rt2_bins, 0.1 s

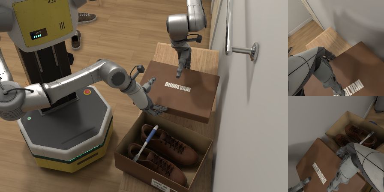R 613 232 212, -22 85 -47, 74 -16 -65, 104, tips 9 -10 133, 25 113 134, 6 113 135, -11 113 131. L 557 400 199, 38 -29 -88, 50 -74 46, 104, tips 9 10 133, 25 -113 135, 7 -114 135, -11 -112 131. Camera 1245 -278 1126, -54 38 -75, 56 83 2

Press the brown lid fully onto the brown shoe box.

0 139 115 128 128 128 125 29 128 128 128 128 127 128 128 128 128 128 128 128 141 115 128 128 127 125 28 128 128 128 128 128 128 128 128 128 128 128 128
